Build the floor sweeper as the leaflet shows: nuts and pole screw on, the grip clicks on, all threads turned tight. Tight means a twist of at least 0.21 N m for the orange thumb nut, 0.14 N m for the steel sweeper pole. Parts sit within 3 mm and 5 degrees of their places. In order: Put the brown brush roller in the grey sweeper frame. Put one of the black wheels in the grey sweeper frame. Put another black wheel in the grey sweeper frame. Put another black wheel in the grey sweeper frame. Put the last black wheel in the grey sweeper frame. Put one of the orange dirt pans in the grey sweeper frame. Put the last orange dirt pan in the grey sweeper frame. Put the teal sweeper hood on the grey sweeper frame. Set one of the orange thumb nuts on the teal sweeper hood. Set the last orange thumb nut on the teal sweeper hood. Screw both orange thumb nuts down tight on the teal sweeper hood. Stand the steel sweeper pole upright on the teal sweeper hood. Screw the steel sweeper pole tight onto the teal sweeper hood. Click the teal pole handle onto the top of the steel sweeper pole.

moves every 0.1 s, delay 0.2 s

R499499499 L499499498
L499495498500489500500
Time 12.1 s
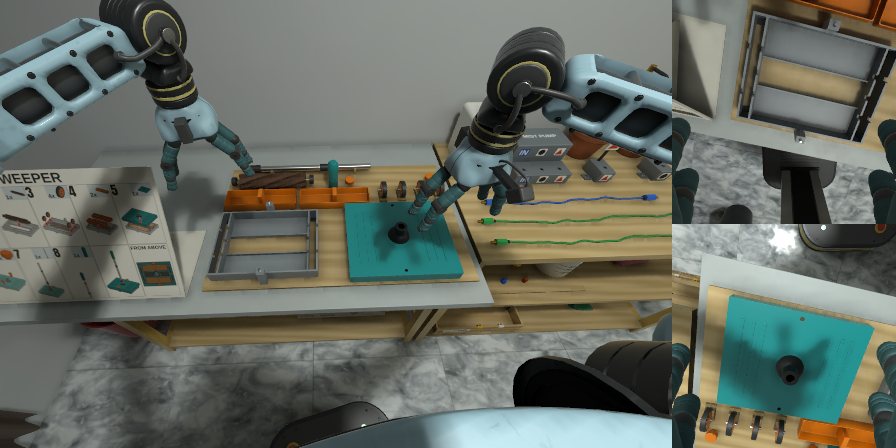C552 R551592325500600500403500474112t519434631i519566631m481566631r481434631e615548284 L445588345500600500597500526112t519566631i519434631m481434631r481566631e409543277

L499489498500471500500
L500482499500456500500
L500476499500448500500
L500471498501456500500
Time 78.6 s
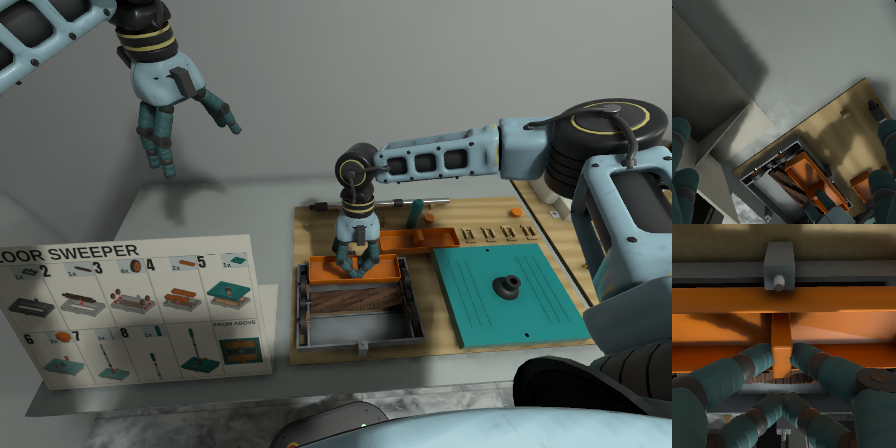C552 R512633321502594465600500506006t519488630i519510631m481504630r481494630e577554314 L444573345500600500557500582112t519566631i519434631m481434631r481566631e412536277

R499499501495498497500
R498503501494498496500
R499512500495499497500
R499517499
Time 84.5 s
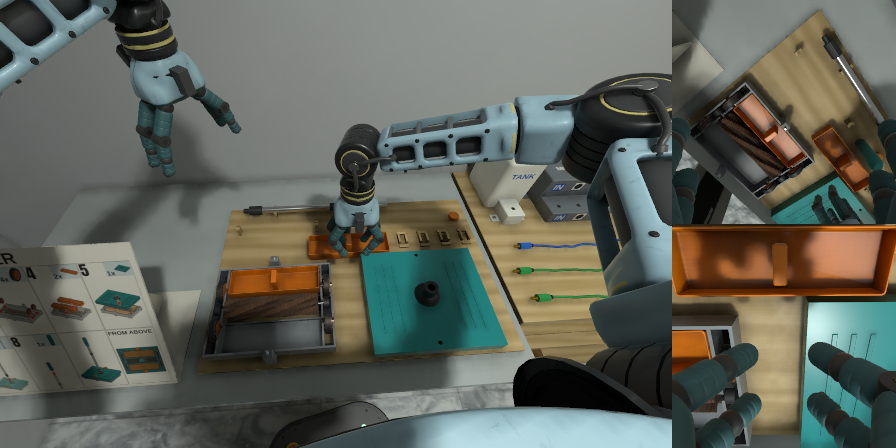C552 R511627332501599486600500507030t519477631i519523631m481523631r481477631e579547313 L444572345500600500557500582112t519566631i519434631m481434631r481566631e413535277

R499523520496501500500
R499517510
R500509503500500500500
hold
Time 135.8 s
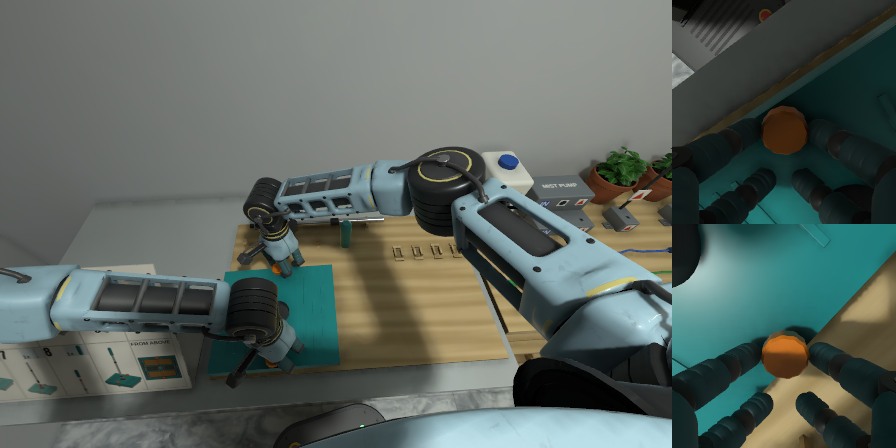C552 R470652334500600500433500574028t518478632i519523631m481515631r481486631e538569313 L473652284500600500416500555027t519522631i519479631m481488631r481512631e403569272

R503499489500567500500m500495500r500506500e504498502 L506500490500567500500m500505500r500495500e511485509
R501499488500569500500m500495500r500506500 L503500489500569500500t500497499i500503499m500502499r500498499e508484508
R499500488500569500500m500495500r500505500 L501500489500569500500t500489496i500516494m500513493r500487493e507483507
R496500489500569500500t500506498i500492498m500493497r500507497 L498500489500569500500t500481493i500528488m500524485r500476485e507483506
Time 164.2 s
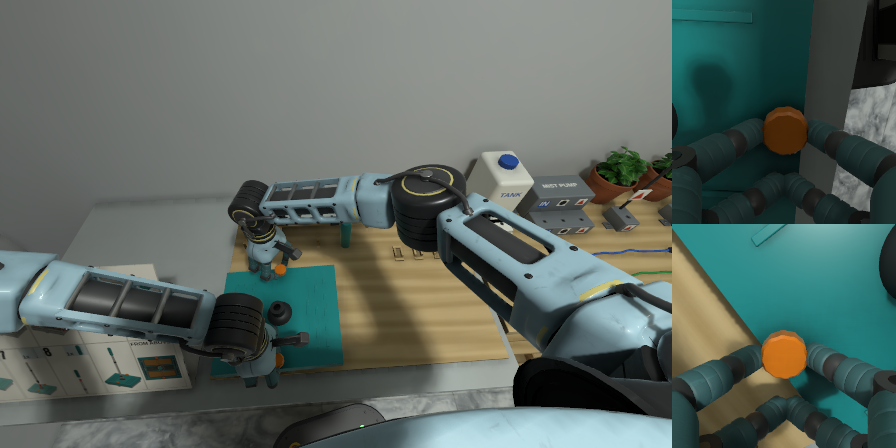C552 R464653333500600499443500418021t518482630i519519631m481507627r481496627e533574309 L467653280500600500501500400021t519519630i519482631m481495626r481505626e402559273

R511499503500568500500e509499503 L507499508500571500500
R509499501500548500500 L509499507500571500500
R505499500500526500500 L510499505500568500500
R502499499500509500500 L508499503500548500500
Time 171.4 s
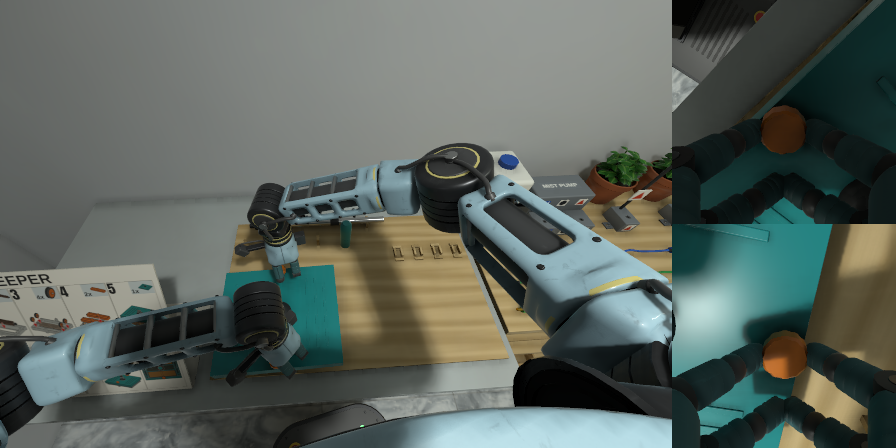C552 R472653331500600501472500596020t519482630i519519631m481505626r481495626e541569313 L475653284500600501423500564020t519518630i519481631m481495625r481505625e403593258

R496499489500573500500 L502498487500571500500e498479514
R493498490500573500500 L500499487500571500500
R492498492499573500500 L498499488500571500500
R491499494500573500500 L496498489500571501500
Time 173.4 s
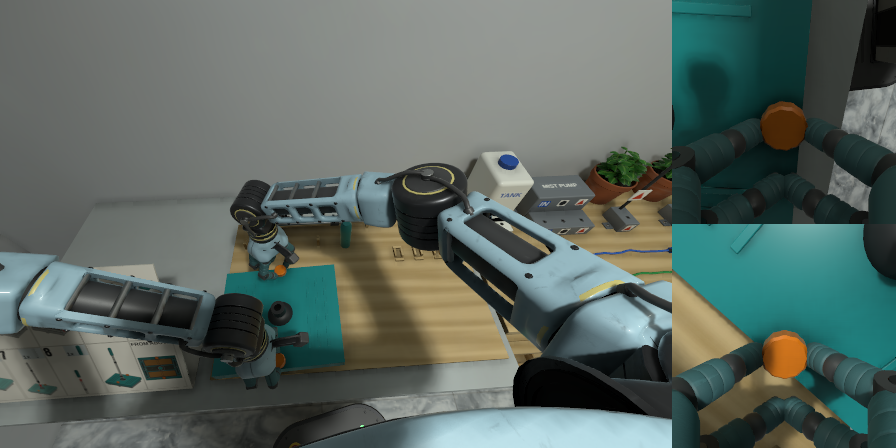C552 R464653333500600499435500424020t519482630i519519631m481505626r481495626e533573310 L467653279500600500511500401020t520518630i519482631m481495625r481505625e402559273

hold
R501499499
hold
hold
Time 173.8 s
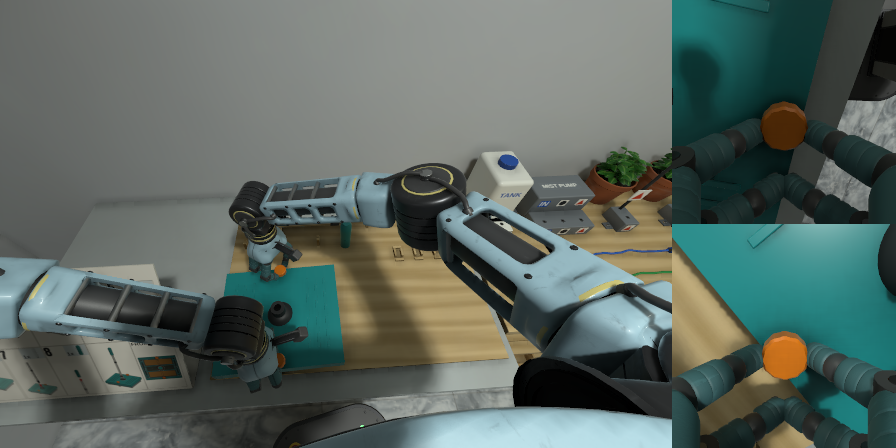C552 R463653332500600499451500413020t518482630i519519631m481505626r481495626e533573310 L467653278500600500529500404020t518518630i519482631m481495625r481505625e401561272

hold
hold
hold
hold
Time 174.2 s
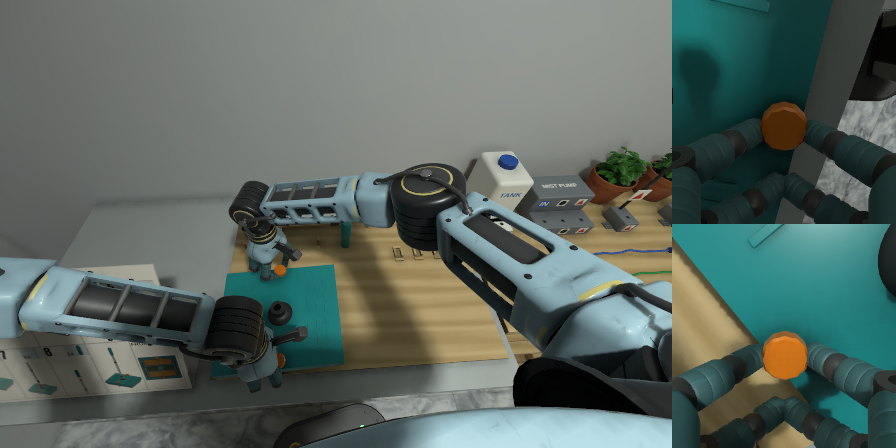C552 R463653333500600499451499413020t518483630i519519631m481505626r481495626e533573310 L467653278500600500529500404020t518518630i519482631m481495625r481505625e401561272

hold
hold
hold
hold
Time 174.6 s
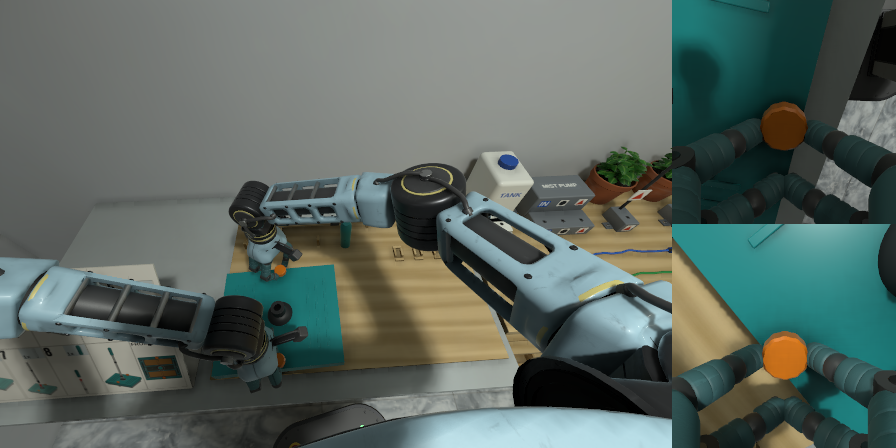C552 R463653333500600499451499413020t518483630i519519631m481505626r481495626e533573310 L467653278500600500529500404020t518518630i519482631m481495625r481505625e401561272

R502499500500505500500 L500500500500506500500
R502499500500510500500 L500500501500512500500
R502499501500514500500 L500500502500517500500
R502499501500515500500 L500499502500518501500
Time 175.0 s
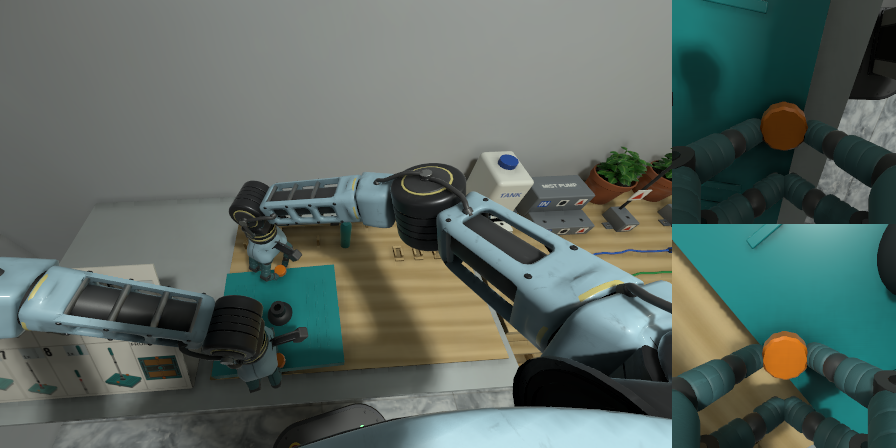C552 R464653333500600499450499414020t518483630i519519631m481505626r481495626e533573310 L467653278500600500527500404020t518518630i519482631m481495625r481505625e401560272

R502499500500511500500 L500500502500513501500t499474488i500540474m500523485r500477485
Lt499471486i500543469m500526481r500474481
R501499499 L501500500
Li501543469
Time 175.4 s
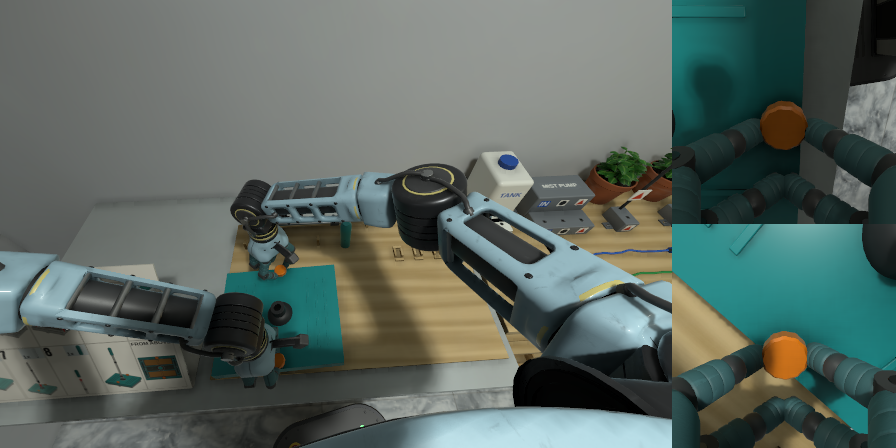C552 R464653333500600499436499423020t518482630i519519631m481505626r481495626e533574310 L467653279499600500508500400020t520518630i519482631m481495626r481505626e402559273

hold
hold
hold
hold
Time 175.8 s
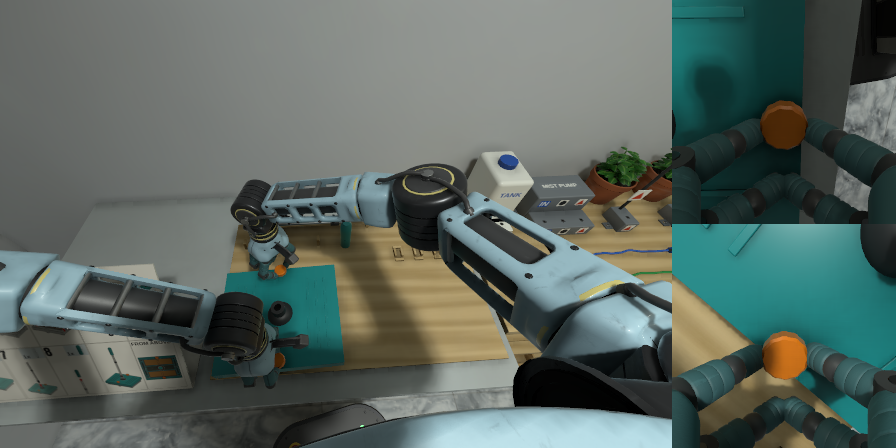C552 R464653333500600499435499424020t518482630i519519631m481505626r481495626e533574310 L467653279499600500508500400020t520518630i519482631m481495626r481505626e402559273

hold
hold
hold
R502499500501509500500 L502500498500495500500
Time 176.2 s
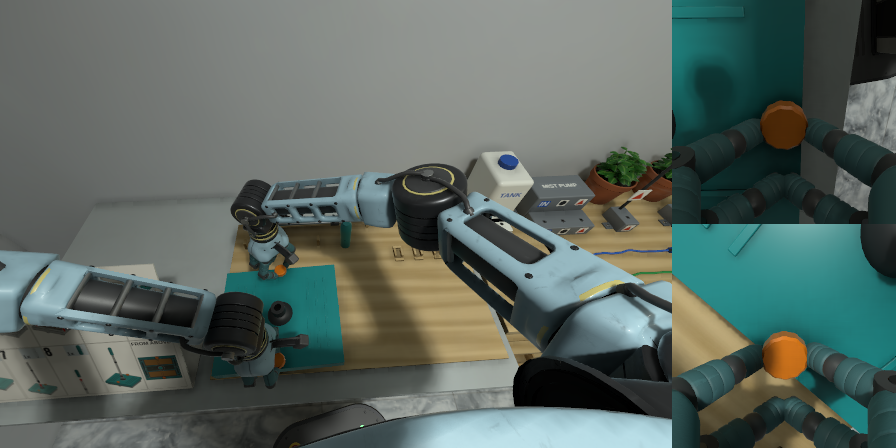C552 R464653333500600499435499424020t518482630i519519631m481505626r481495626e533574310 L467653279499600500508500400020t520518630i519482631m481495626r481505626e402559273

R503499501501518500500 L502500497500489500500
R504499502500529500500 L502500497500490500500
R506499502500537500500t501529485i500456469
R507499502500542500500
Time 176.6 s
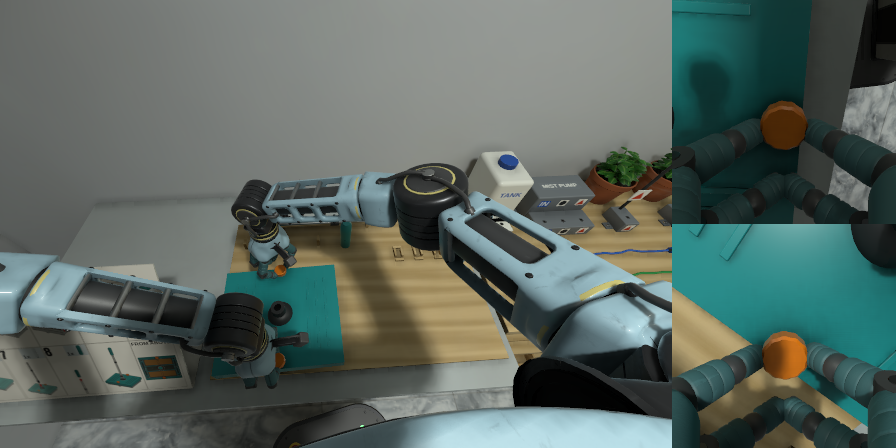C552 R465653334500600500426500432020t518482630i519519631m481505626r481495626e534574310 L467653279499600499515500401020t519518630i519482631m481495626r481505626e402559273

R507499502500543500500
R507499501500540500500 Lt500473487i501541472m500524483r500476483
R506499500500534500500 Lt500479492i501534480m500517490r500483490
R504499499500522500500 Lt500481493i501532482m500514492r500486492
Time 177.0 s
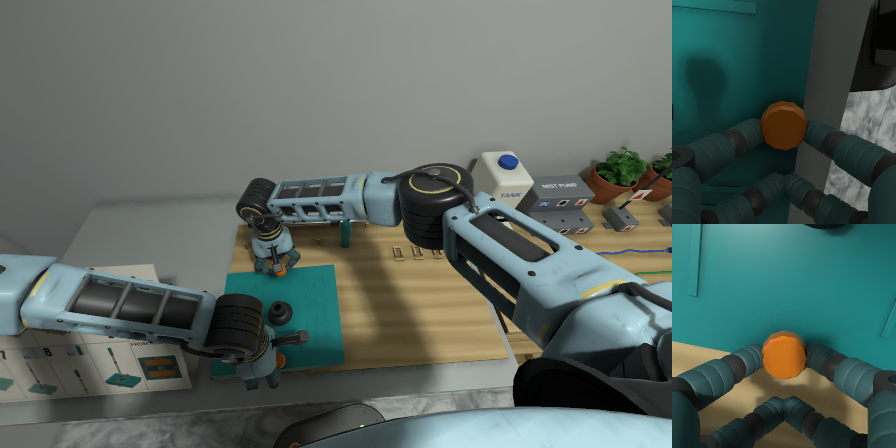C552 R466653335500600500403500474020t518482630i519519631m481505626r481495626e535574310 L467653279499600499518499402020t519518630i519482631m481495626r481505626e402560273

Lt500478491i501536479m500518489r500482489
R501499499500500500500 Lt500475489i501539475m500522486r500478486
R500499499500497500500 Li501539475
Li501539475
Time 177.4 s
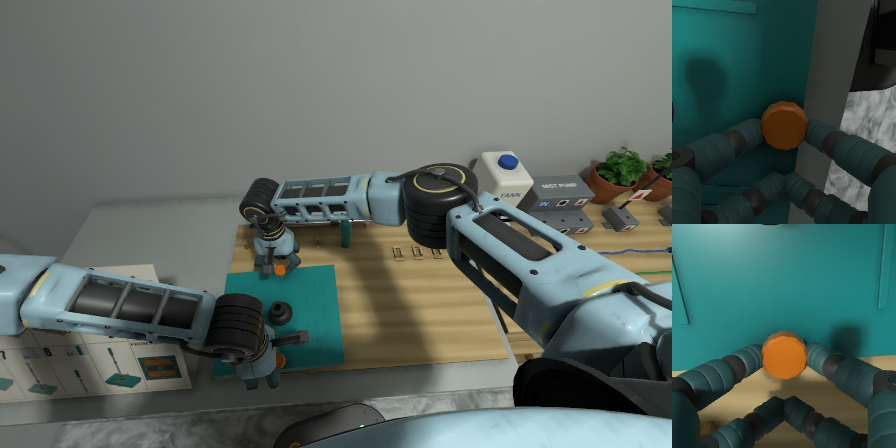C552 R467653335500600500400500498020t518482630i519519631m481505626r481495626e537574311 L467653279499600499518499402020t519518630i519482631m481495626r481505626e402560273

Li501539475
Li501539475
Lt500473487i501541472m500524483r500476483
R502499499500505500500 Lt500471485i501543468m500527480r500473480
R502499499500510500500 Li501543468
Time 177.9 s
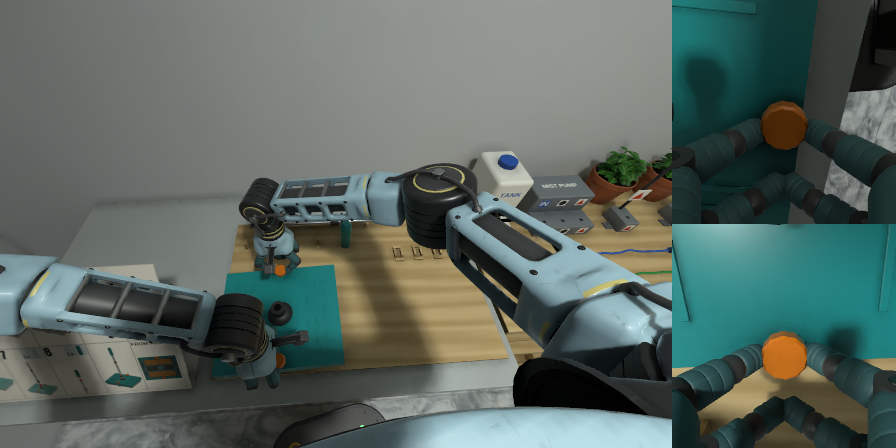C552 R467653335500600500400500494020t518482630i519519631m481505626r481495626e537574311 L467653279499600499518499402020t519518630i519482631m481495626r481505626e402560273

R502499499500511500500 Lt500474488i501540473m500523484r500477484
R502499499 Lt500480492i501533481m500515491r500485491
Li501533481
Lt500477491i501536478m500519488r500481488
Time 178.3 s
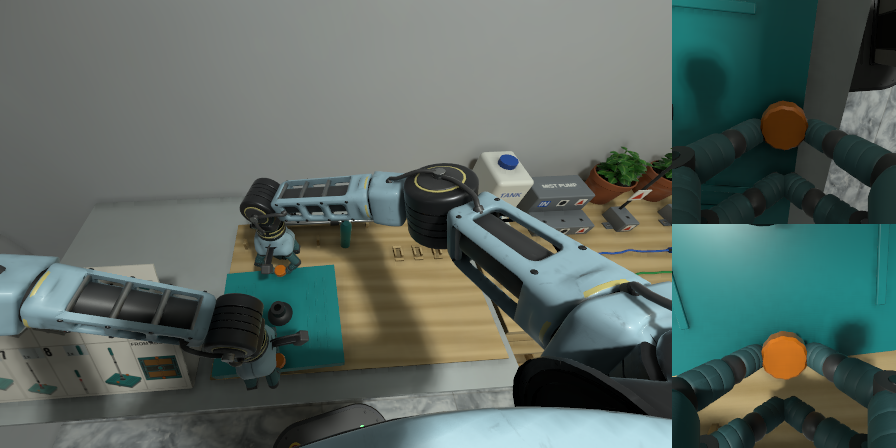C552 R468653335500600500400500503020t518482630i519519631m481505626r481495626e537574311 L467653279499600499518499402020t519518630i519482630m481495626r481505626e402560273

Lt500474488i501540473m500523484r500477484
Lt500471486i501543469m500526481r500474481
Rt501520492i500468483m500481488r500519489 Lt500480492i501531483m500519488r500481488
Rt500505499i500492498m500495498r500505498 L501499499t500495499i500508498m500504498r500496498
R500496499t500498500i500502500m500502500r500499500 L501497499t500502500i500498500m500498500r500502500
R500492499t500497500i500504500m500503500r500497500 L501492499t500504500i500497500m500496500r500504500
R501485500501498500500t500494500i500506500m500509501r500491501 L500485500t500507499i500494499m500491501r500509501
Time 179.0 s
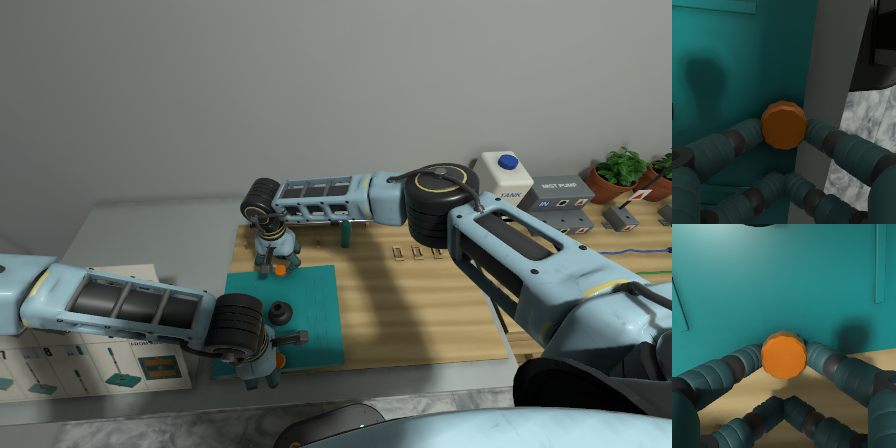C552 R468653335500600500400500504022t518481631i519520631m481506627r481494626e537574311 L467653279499600499518499402022t519519631i519481631m481494626r481506626e402560273

R502476501504490500500t501491500i500509500m500515503r500485503 L496474500t500510500i500491500m500485503r500515503
R504472506508479499500t501493500i500505500m500516504r500484504 L491465502t500506500i500494500m500484504r500516504
R508477518514464498500t501497500m500513503r500487503 L481457504m500487503r500513503
R513488532518451495500m500508502r500491502 L471451507500500500500m500492502r500508502
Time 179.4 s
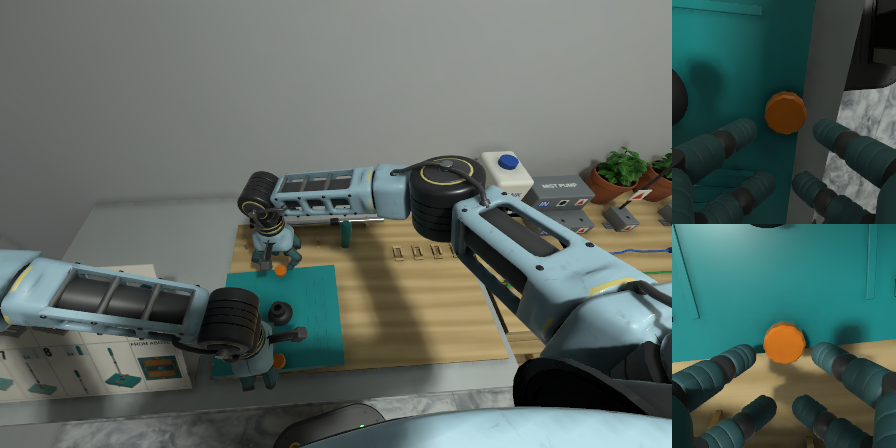C552 R468649335500600501400500501033t518475631i519525631m481513628r481487627e538572312 L466649279499600499518500402033t519525630i519476631m481487627r481513627e400557272

R517502543521444491500t500501500m500505501 L462446509m500495501
R518512548522443487500 L458443511r500503501
R518518548523443484500 L456441511
R518521546524444480500 L455441511500500500500
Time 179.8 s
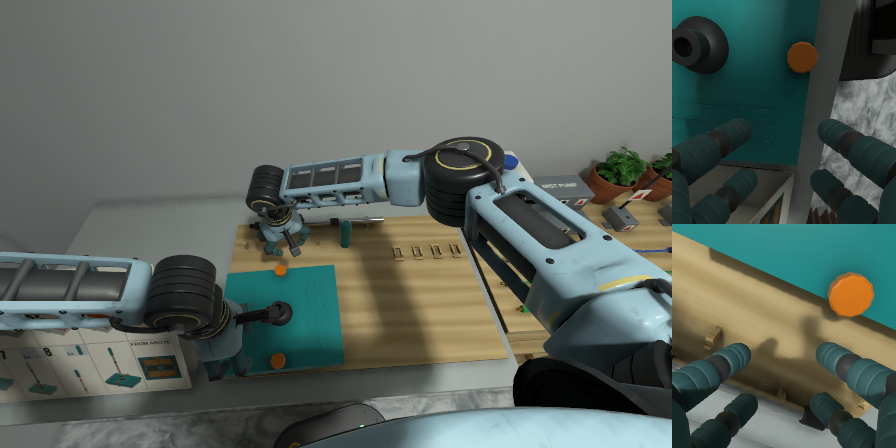C552 R472644347499597523417512445039t519472631i519528631m481526631r481474631e543567315 L456630282500600500518500402040t519528631i519472631m481474631r481526631e391547262

R517523541524445476500m500501500r500499500 L455441511
R514523535522451475500e491504497 L455442511e485489455
R511525527517464480500e488508496 L456444511e489491463
R508523519511477487500 L458450511e493493470
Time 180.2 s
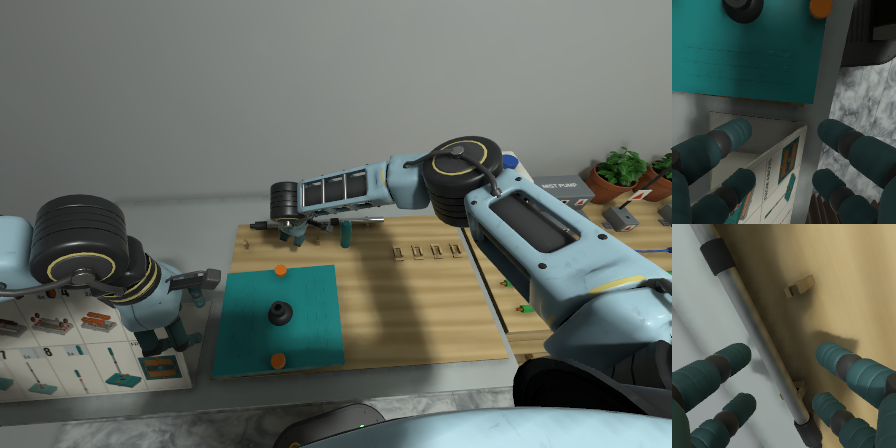C552 R478652364498588548473546415039t519472631i519527631m481527631r481473631e544567315 L440610286501600500518500402040t519528631i519472631m481473631r481527631e380540243

R505516510506489494500 L462462510
L469474508
R502502501 L481486505
hold
